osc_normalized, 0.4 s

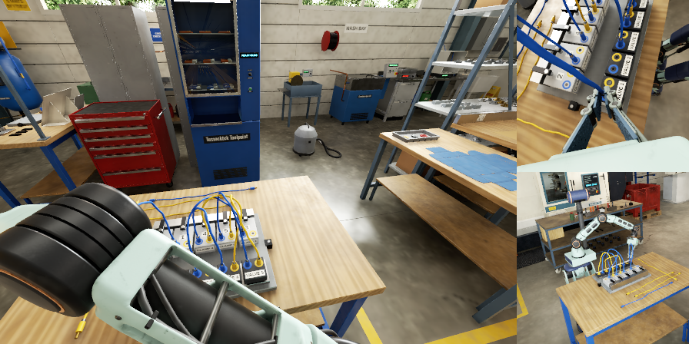R 376 405 120, 29 -48 -83, -87 -49 -2, 9. Base. Head -12 33. Camera 7 117 670, 82 -17 -55, -20 -98 0

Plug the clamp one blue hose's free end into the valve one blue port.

[0.004, -0.007, 0.010, 0.113, 0.053, 0.000, 0.99, 0.000, 0.000, 0.000, 0.000, 0.000]
